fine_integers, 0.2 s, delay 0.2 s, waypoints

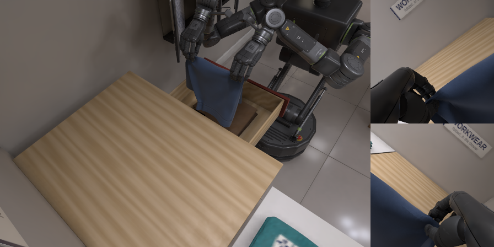R 592 -280 433, 26 7 -96, 96 10 27, 2, tips 17 43 122, 21 60 126, 4 60 125, -13 53 122, -28 55 109. L 585 -79 434, 26 -6 -96, -96 3 -26, 1, tips 17 -45 121, 20 -62 125, 4 -59 124, -12 -56 122, -28 -58 109. Base. Camera 1214 254 1110, -41 -41 -81, -64 76 -6
59216,-28007,43296,19833,22126,3388,236,1661,4270,12238,2144,6017,12618,444,5995,12543,-1295,5347,12173,-2771,5462,10921,58470,-7882,43449,-20678,21405,-3465,85,1692,-4471,12087,1989,-6168,12513,398,-5945,12431,-1218,-5625,12190,-2770,-5756,10868,0,0,0

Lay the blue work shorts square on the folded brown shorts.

58511,-27946,39296,20052,21988,3413,0,1872,6552,11132,1981,4208,11859,471,5200,12187,-1277,5321,12125,-2778,5455,10922,57766,-7820,39949,-20646,21534,-3398,0,1789,-6129,11239,1979,-4541,11903,449,-5375,12162,-1205,-5537,12155,-2761,-5846,10871,-32,1,0
